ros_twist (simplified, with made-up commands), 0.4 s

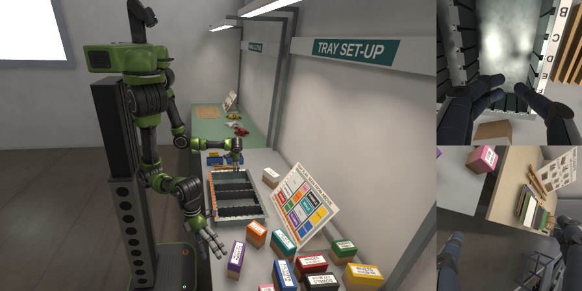R 299 -546 1135, 42 -65 -63, 35 -53 77, 126, tips 0 -75 146, 12 74 147, -12 74 147. L 528 219 967, 7 -5 -100, -1 100 -5, 12, tips 0 15 146, 12 -14 146, -12 -14 147. Base. Camera 257 -1029 1791, 10 89 -45, 99 -10 2

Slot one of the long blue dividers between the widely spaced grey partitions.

right_twist: {linear: {x: 0.000, y: 0.000, z: 0.000}, angular: {x: 0.00, y: 0.00, z: 0.00}}
right_gripper: {position: 0.126}
right_thumb: {thumb_x: 0.000, thumb_y: 0.000, thumb_z: 0.000}
right_index: {index_x: 0.000, index_y: 0.000, index_z: 0.000}
right_middle: {middle_x: 0.000, middle_y: 0.000, middle_z: 0.000}
left_twist: {linear: {x: 0.046, y: 0.220, z: -0.005}, angular: {x: 0.03, y: 0.07, z: 0.00}}
left_gripper: {position: 0.013}
left_thumb: {thumb_x: 0.000, thumb_y: 0.000, thumb_z: 0.000}
left_index: {index_x: 0.000, index_y: 0.000, index_z: 0.000}
left_middle: {middle_x: 0.000, middle_y: 0.000, middle_z: 0.000}
cmd_vel: {linear: {x: 0.000, y: 0.000}, angular: {z: 0.000}}
